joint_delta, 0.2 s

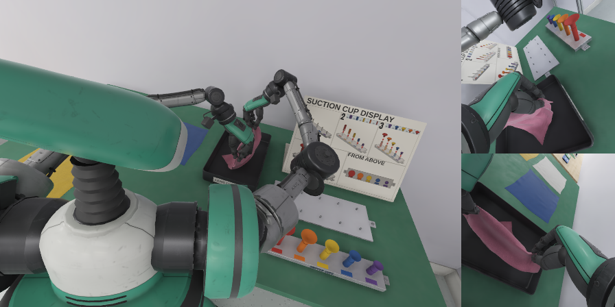R joints 103 53 -71 64 106 -91 -57, 603 -333 115, -4 -14 -99, 32 94 -14, 0, tips 15 37 125, 21 51 126, 4 50 126, -13 47 122, -28 49 109. L joints 112 -10 -86 64 117 -65 -38, 423 -264 113, 1 -1 -100, 32 95 0, 0, tips 14 -39 125, 22 -52 126, 4 -52 126, -13 -47 122, -28 -49 109. Torso joints 161. Base. Camera -124 -155 619, 74 -11 -67, -4 -99 11

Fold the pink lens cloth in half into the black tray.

R502498484507465490504500t502519493i499489496m501494497r500501500l500500500 L485500492502490511497500t503478491i498512495m500505498r500499500l500500500
